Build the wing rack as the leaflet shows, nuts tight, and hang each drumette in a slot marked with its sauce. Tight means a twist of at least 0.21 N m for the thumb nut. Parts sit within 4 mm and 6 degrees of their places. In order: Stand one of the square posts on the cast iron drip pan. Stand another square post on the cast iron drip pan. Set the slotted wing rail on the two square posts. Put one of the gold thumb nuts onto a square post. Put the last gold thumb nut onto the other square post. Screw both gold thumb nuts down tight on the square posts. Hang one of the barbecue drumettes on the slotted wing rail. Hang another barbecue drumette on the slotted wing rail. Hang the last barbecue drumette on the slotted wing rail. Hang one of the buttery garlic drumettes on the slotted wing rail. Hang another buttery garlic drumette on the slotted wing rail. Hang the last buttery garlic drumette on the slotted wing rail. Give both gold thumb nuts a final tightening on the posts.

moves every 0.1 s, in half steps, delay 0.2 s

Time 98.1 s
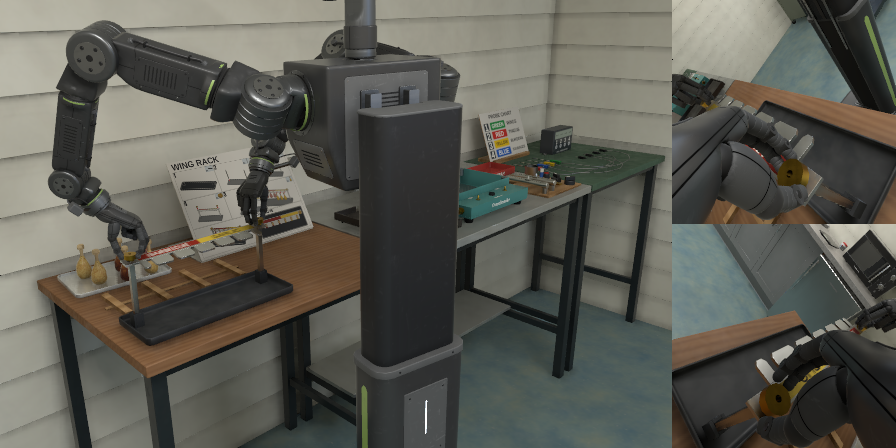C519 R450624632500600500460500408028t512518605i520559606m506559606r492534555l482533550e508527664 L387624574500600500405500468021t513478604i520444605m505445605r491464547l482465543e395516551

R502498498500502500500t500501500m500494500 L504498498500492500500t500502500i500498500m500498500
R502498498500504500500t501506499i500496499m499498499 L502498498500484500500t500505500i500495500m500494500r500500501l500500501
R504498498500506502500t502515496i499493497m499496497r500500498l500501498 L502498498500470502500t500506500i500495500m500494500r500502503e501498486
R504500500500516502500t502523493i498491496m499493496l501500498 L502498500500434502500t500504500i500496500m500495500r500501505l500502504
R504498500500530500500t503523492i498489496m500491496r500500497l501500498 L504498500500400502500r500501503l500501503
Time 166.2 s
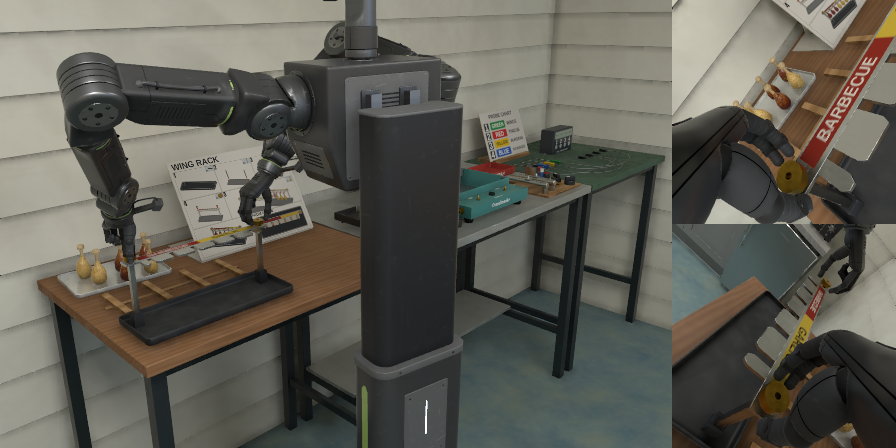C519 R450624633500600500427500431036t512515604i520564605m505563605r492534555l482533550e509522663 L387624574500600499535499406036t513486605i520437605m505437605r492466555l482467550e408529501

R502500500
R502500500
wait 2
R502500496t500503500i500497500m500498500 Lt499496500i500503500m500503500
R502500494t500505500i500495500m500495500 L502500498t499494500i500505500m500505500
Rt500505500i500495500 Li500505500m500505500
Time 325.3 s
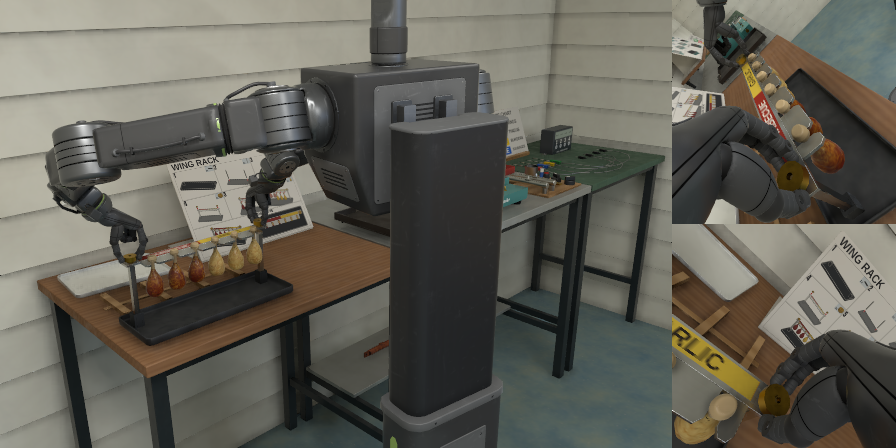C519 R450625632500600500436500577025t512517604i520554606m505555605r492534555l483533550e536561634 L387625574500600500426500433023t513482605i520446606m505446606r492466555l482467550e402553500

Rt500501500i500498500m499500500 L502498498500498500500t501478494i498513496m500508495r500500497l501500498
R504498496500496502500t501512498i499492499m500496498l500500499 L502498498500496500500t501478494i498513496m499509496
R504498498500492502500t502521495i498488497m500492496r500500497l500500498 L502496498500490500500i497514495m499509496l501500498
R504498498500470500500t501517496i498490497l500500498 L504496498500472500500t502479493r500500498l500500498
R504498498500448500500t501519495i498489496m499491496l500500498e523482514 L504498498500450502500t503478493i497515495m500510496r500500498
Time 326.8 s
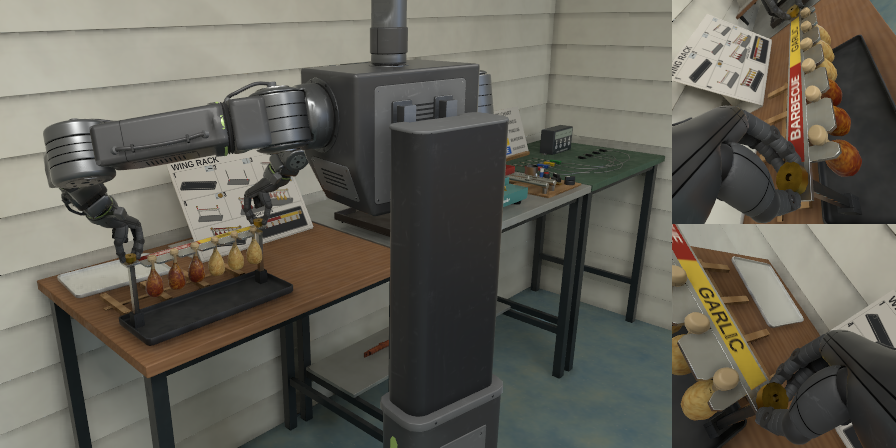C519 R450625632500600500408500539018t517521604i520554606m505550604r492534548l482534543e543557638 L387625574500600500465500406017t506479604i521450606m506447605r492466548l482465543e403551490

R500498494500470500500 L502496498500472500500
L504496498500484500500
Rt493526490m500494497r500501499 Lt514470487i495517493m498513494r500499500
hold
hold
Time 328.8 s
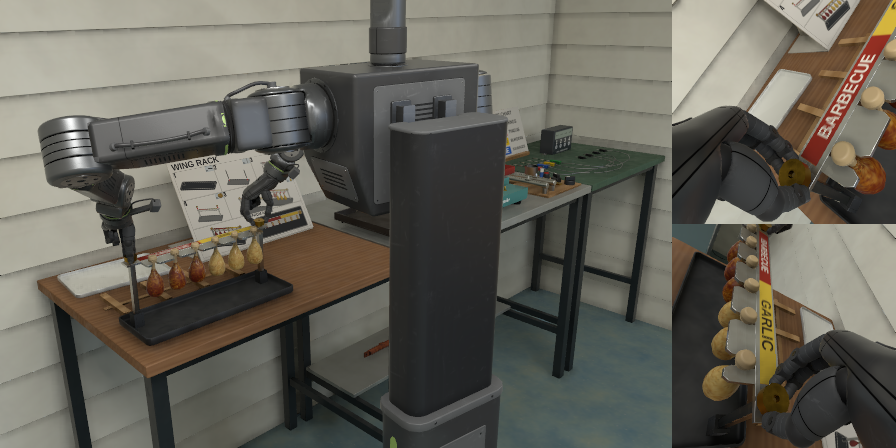C519 R450625632501600501409501458018t511521604i521553605m505551604r492536547l482535542e541557637 L387625574501600499551499414018t514479604i520447606m505449604r491464547l482465543e404549485

R500498500498398502500t503528490i496480493m499488496 L500498504500408502500
R502498498500420502500 L502498502500428502500
R502498498500454502500 L502498500498458502500
L504498500
R506498498t504530489m501490496
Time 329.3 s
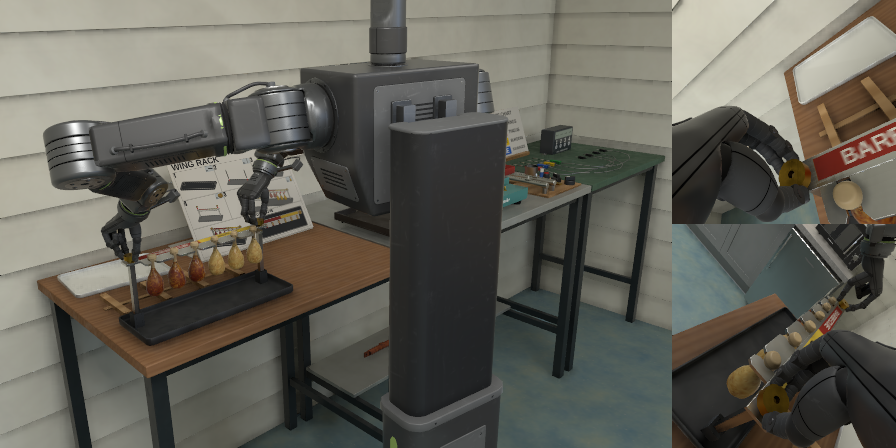C519 R449625632500600499447499415017t510521604i519552606m504550605r492536547l482535542e527564629 L386625574500600501587500451018t514479604i520447606m505449604r491464547l482465543e403552491

Rt503522494i499485495m501494498 Lt503471489
Ri499485494 L504498500500500500500
hold
R502500500500518500500t504521494 L502498500500520500500t504472489m499509496
R500500500500548500500i498486495m500494497e542494523 L500498500500550500500t503473490i497518493m499508497
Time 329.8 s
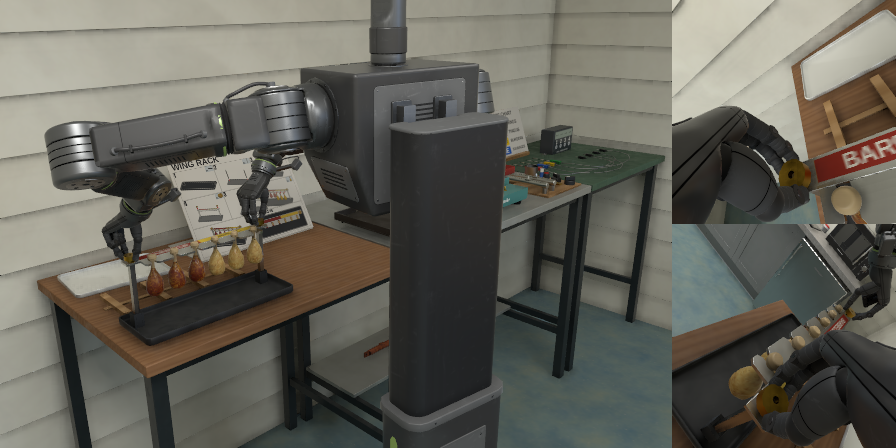C519 R449625632500600500449500414018t510520604i520552606m505550606r492536547l482535542e527564629 L386625574500600500588500452018t514479604i520447606m505449604r491464547l482465543e403552492

R502500500500574500500 L500498500500574500500
R504500500500586500500t505523493m500493497 L502498498500584500500t502474490m500507497
R504498500500570502500t506525491i497485494m500492496 L502498500500568500500t502474491
Rt507527491i496484494m500490496 L500498500500540500500t501475491m500506497
R502500500498514502500
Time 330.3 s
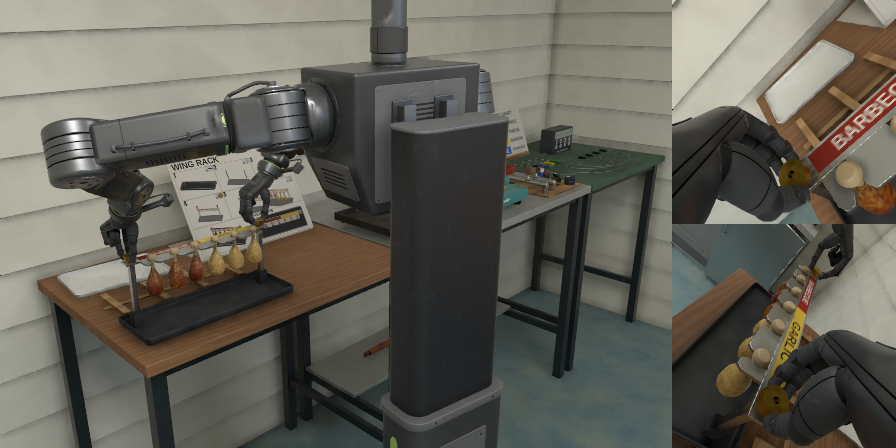C519 R449625632500600500414500448018t509521604i521551606m505551605r492536547l482535542e538561635 L386625574500600500555500416018t515479604i520447606m504450605r491464547l482465543e404550486

Rt507522493i497485495m499492497
Rt507519494i499486495m499494497
Rt507521494m499493497e496494500
R504500498500518500500t506519495m500494498 L502498500500514500500
R504500500502544498500m500495498 L502498500500534500500e498492504
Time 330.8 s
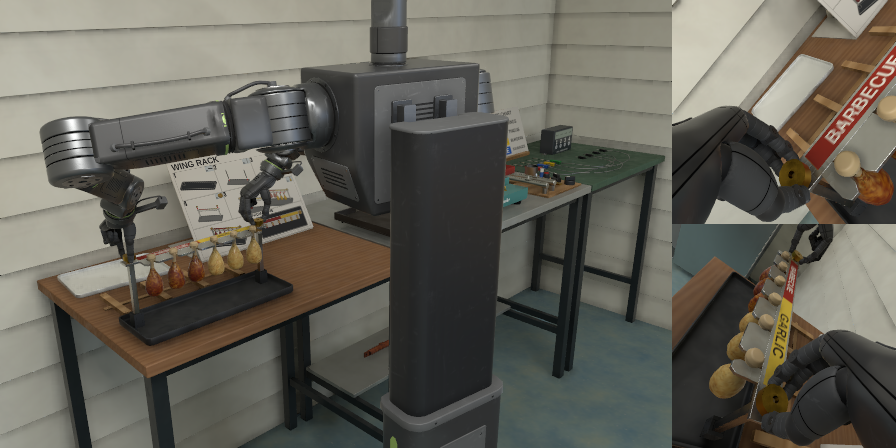C519 R449625632500600500411499454018t511521604i522552606m505550605r492536547l482535542e539560636 L386625574500600500549499413018t515479604i520447606m504450604r491464547l482465543e404549486

R504500500502566500500t506521494 L502498500500552500500
R504500502500574500500i496486495m500494498 L504498500500560502500t500475491m501506498
R504498498498560502500t507523493i495485494m500493497 L502498500500562502500
Rt507525491i495483493m500492496 L502498502500562500500
Rt507523493i496484494m499493497 L504498502502550500500
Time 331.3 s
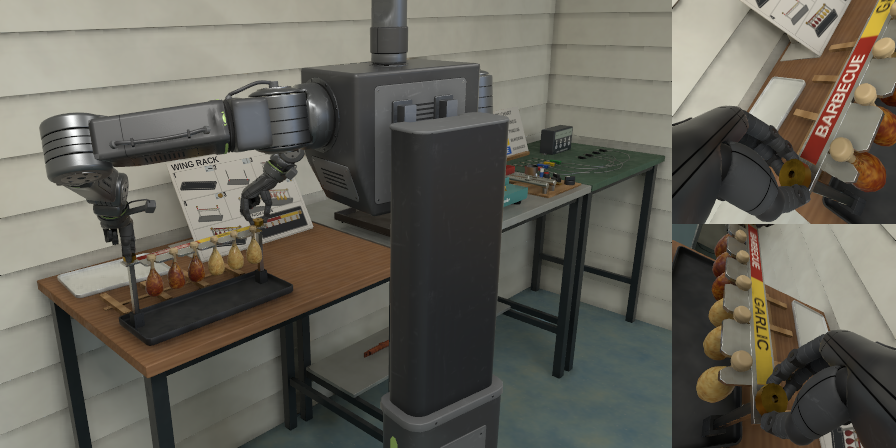C519 R449625633500600500400500495018t511521604i522552606m505550606r492536547l482535542e540550638 L386625574500600499515499401018t514479604i520447606m505449605r491464547l482465543e404548487

Rt507520494i497485494m499494497 L504498502502530500500
Rt508523493i496484494m500493497 L504498500
Rt508525491i495483493m500492497
Rt508527490m500492496 Lt499475491i497517493
hold
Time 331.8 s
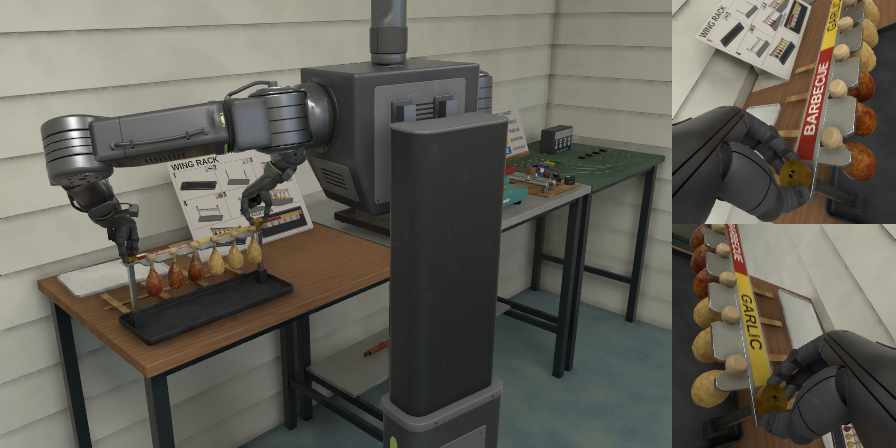C519 R449625633500600500400500500018t511521604i521552606m505550605r492536547l482535542e540549638 L386625575500600500492500400018t514479604i520447606m505449605r491464547l482465543e404549488

R504500500500514500500t509526490 L504498500498512500500
R504500502500532500500 L504498500498530500500
R504500502500548500500 L504498502500546500500
R504500502500554500500 L504498502502554500500
R504498502500544502500 L506498502502544500500
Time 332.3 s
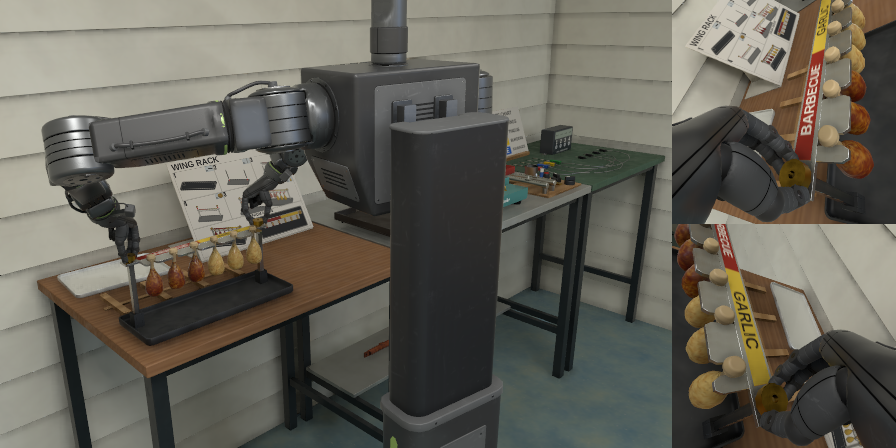C519 R449625633500600500401500516018t512521604i520552606m505550605r492536547l482535542e540549638 L386625575500600500478500403018t514479604i520447606m505449605r491464547l482465543e403550490

Rt508526491i497481492 L506498500500526500500
R502498500502510500500 L504498500
hold
Lt498475491m500505497
hold
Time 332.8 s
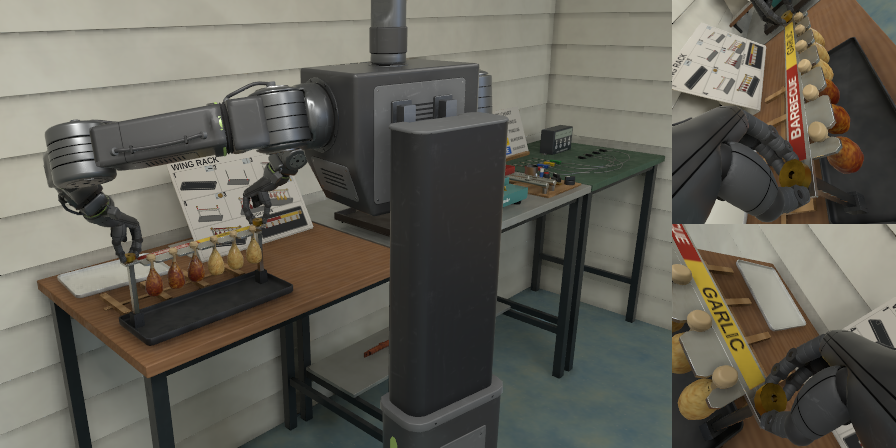C519 R449625634500600500406500535017t512521604i525551606m505550605r492536547l482535542e540552638 L386625575500600500459500409018t514479604i520447606m505450605r491464547l482465543e403552493

R504498498500510500500 L504498500500512500500e497498516
R504498498500528502500t509527490i492481491m500493497e488508495 L506498500500530500500
R504498500500542502500 L506498502500546500500
R504498500500548500500 L506498502500554500500
R504498500500540500500t511527490 L506496500500544500500
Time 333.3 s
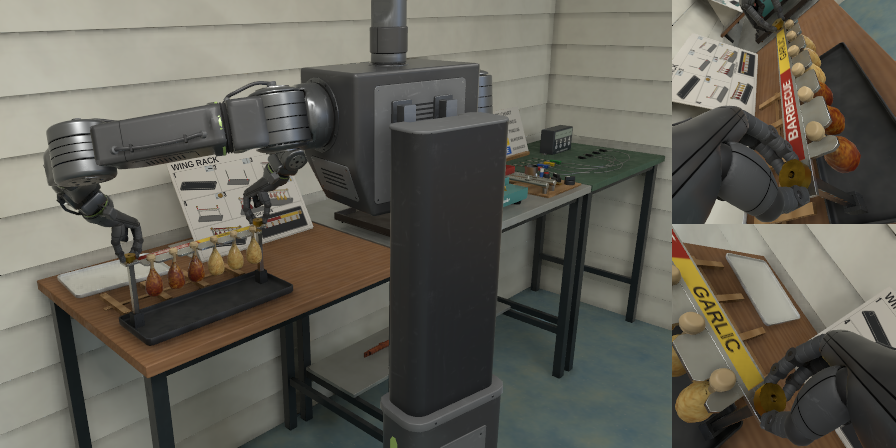C519 R449625634500600500414500551016t510521604i525550605m506550605r492536547l482535542e539553637 L386625575500600500442500418018t514479604i520447606m505449604r491464547l482465543e402552496

R504498498 L506496500500526500500
Rt514526490i491480491
hold
Rt516526490i493480491m499493497
Ri497479491m499494498 Lt496475491m500504499
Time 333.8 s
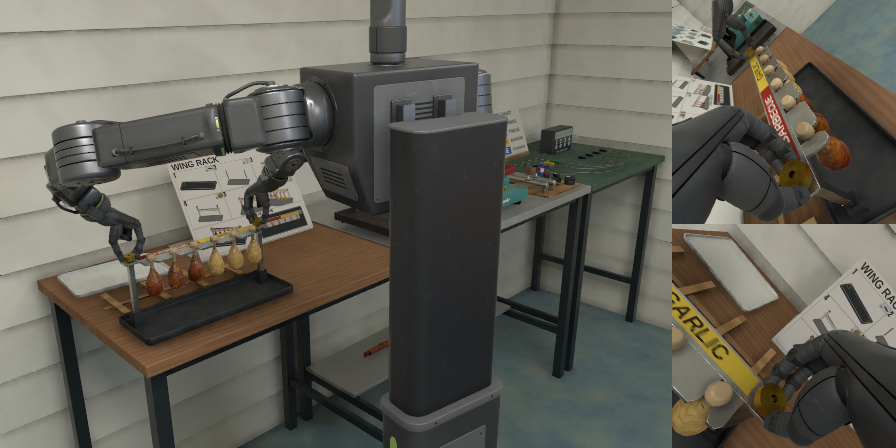C519 R450625634500600500422500562016t511521604i517552606m505547604r492536547l482535542e538554637 L386625575501600500430501428018t514480604i519447606m505450604r491464547l482465543e402553501

Rt512525490i501482492m500499500
Rt505513497i502491497 L504498500
Rt499500500i499500500m501501500
R498498494498498500500t498499500i497501500m500502500
R498498494t500498500i499501500m500503500
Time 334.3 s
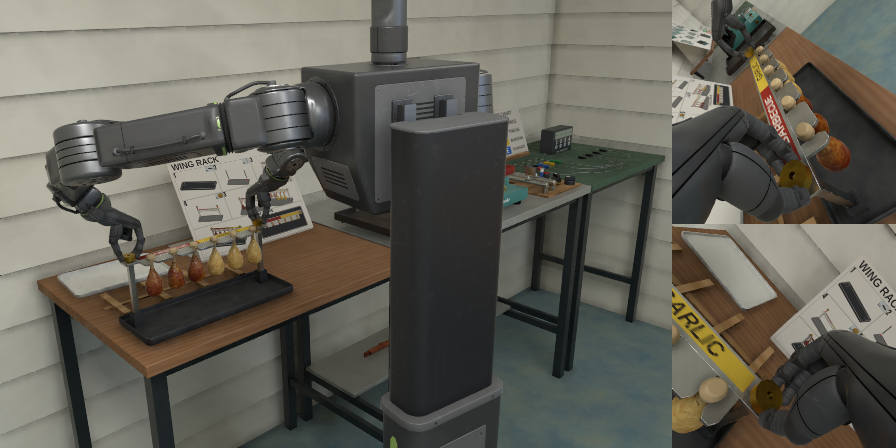C519 R450625634500600500422500562017t512520604i517553606m505545603r492536547l482535542e538554637 L386625575501600500430501428018t514480604i519448606m505450605r491464547l482465543e402553501

R501498492500494500500t501498500i499502500m500504501
R501498490500488502500t501497500i499503500m500505501
R501500490500464500500t502493500i500509499m500515501r500500502l500499503e506488504
R501500488500434500500t501494500i502509499m501518501r500498505l500499502e511472509
R503500490500414500500t500498500i502506499m501517500r500497504l500499505
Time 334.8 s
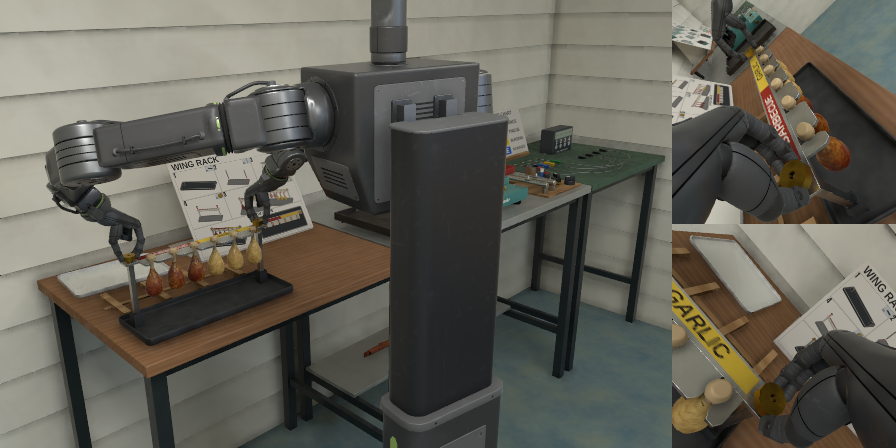C519 R449625632500600500414500550032t513514604i516560606m505557605r492536548l482534544e539554637 L386625575501600500430501428018t513480604i519448606m505450605r491464547l482465543e402553501

R504498496498410500500t500502500i503502500m500505500r500499504l500499503
R504496500500412502500m500498500
R502494504500416502500r500500503l500500501
R502494502500418504500l501500501
R502496500498436504500l501500501
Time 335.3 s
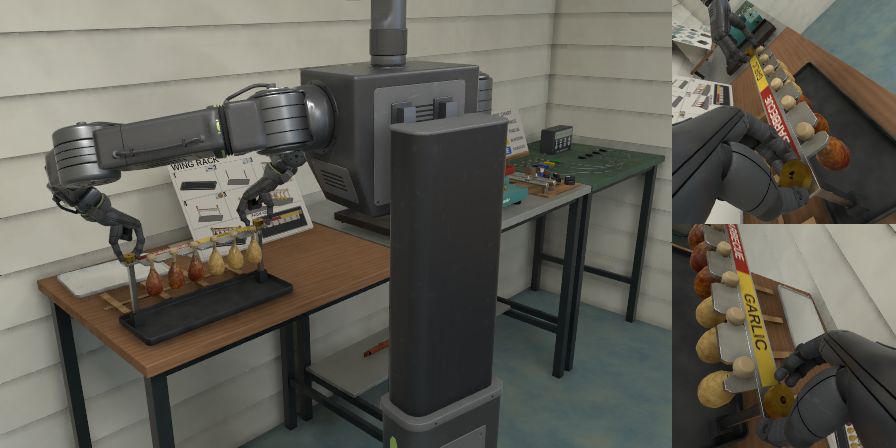C519 R449625632501600501401501485037t513515604i520564605m505564605r492534554l482533548e539548638 L386625575501600500430501428018t513480604i519447606m505450605r491464547l482465543e402554500

R504498498r500500501l500500501
Rl500500502
hold
Lt496474490i498516494
Rt500501500i500499500
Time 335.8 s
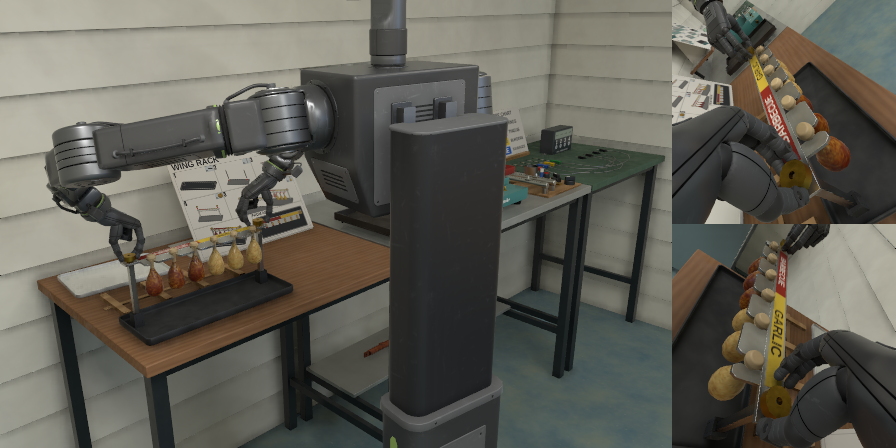C519 R449625632500600500407500464037t513515604i520564605m505564605r492534555l482533550e540555637 L386625575501600500430501428018t513480604i519447606m505450605r491464547l482465543e402554500

Rt500505500i500495500m500496501
R504498500
R504498502t500505500i500495500m500495500
Rt500499500i500495500m500494500
Rt500499500i500495500m500494500
Ri500495500m500495500
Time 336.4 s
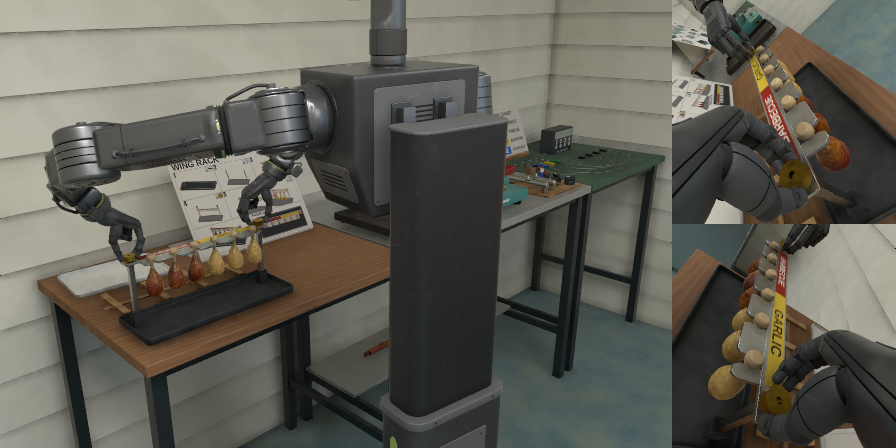C519 R449625632500600500407500464026t513519605i520557605m505558605r492534555l482533550e540555637 L386625575501600500430501428018t512479604i520447606m505450605r491464547l482465543e402554500

Ri500494500m500494500
Ri500499500m500496500
Rt500509498i500496498m500496498l500500499
Rt501519496i499492497m499493496r500500497l500500498
Rt502522494i498490496m499490495l501500498
Rt502517496i498491497m499492496l501500498
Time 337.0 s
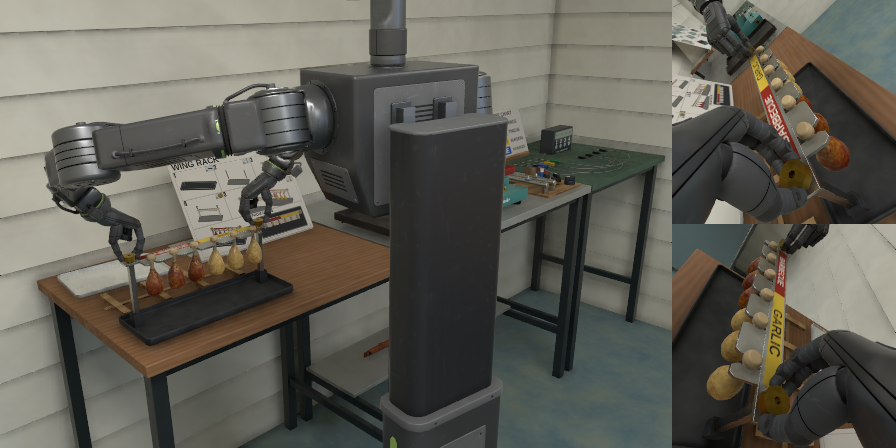C519 R449625632500600500407500464021t512520604i520553605m505553605r492534555l482533549e540556637 L386625575501600500430501428018t512479604i520447606m505450605r491464547l482465543e402554500

R502498498500502500500t502517495i498489497m500490496r500500498l501500498
Rr500500498 Lt498475491
R504498500500504500500i499490497m500491496r500500498l500500498
R504498500500504500500
R504498500500516500500t503518495r500500498l500500498
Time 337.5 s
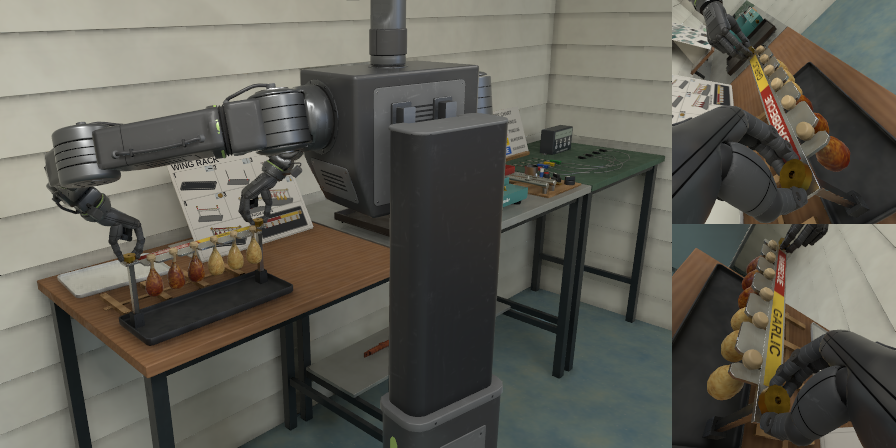C519 R449625632500600500406500465020t512520604i520553605m505552605r492534551l482533546e540555637 L386625575501600500430501428018t512479604i520447606m505450605r491464547l482465543e402554500

R504498500500528500500e496468502
R504498500500540500500
R504498500500544500500t505518495r500501498l500501499
R504498500500548500500t506521494i498489496m499489495
R504498500500548500500t508524493i498488496m499487495l500501499
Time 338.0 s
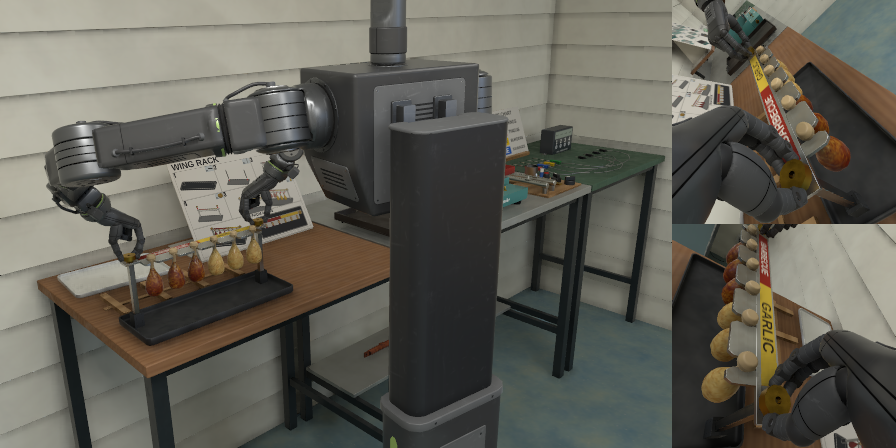C519 R449625632500600500401500490020t509520604i520552605m506554605r492534548l482534544e539548638 L386625575501600500430501428018t512479604i520447606m505450605r491464547l482465543e402553501

R504498500500546500500t508525492m499486494r499501499l500501499 Lt499475491
R506498502500542500500i497489496
R506498504500532500500m499485493r500501499
Rt509524492m499484493
hold
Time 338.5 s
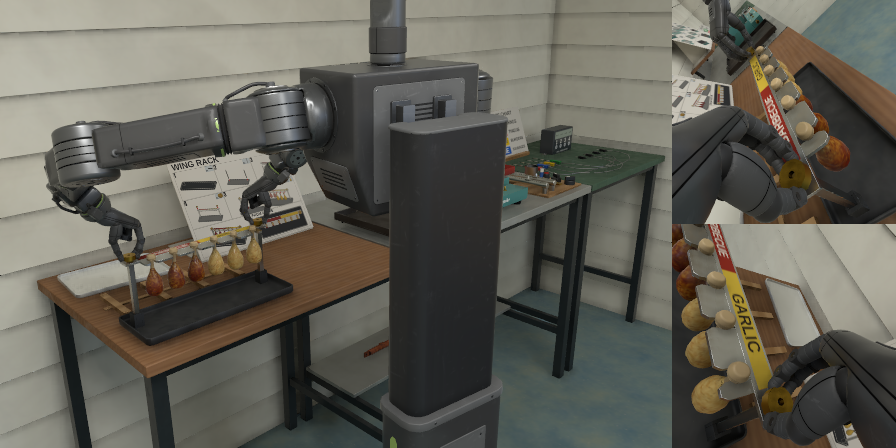C519 R449625632500600499402500520018t509521604i520550605m505554606r492536547l482535543e537544637 L386625575501600500430501428018t512479604i520447606m505449605r491464547l482465543e402553501

hold
R506498502500512500500
R504498500502522500500t510524491
R504498502502528500500 Lt500475491m499505498
R504498502500528500500
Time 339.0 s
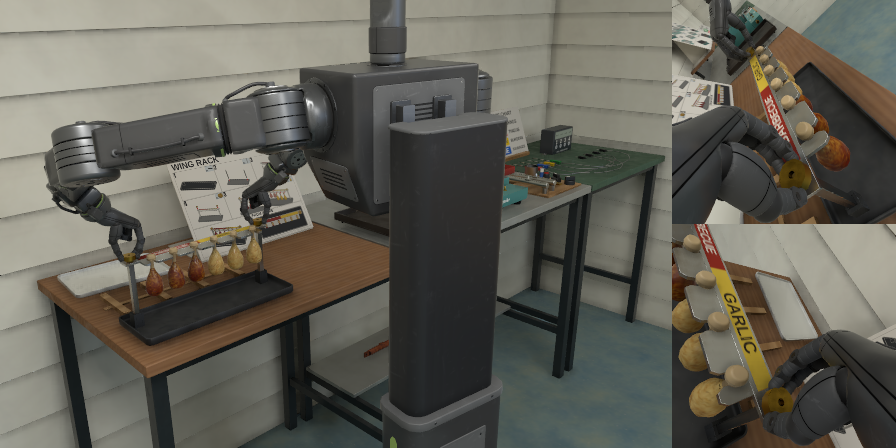C519 R449625632500600500404500528018t510522604i520550605m506554606r492536547l482535543e538545637 L386625575501600500430501428018t512479604i520447606m505449605r491464547l482465543e402553501

R504498502500520500500
R504498502500512500500t511524491
hold
R506498502
hold
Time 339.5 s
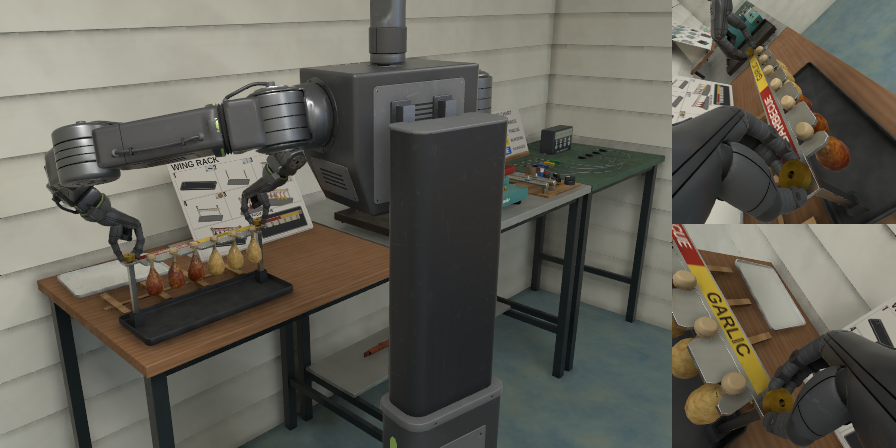C519 R449625632500600500407500537018t511521604i520549605m506554606r492536547l482535543e537547637 L386625575501600500430501428018t512479604i520447606m504450605r491464547l482465543e402553501

R506498502500504500500
R506498502500510500500
R504498500500518500500
R504498500500522500500
R504498502500524500500
Rt511525491i498491497m499483492
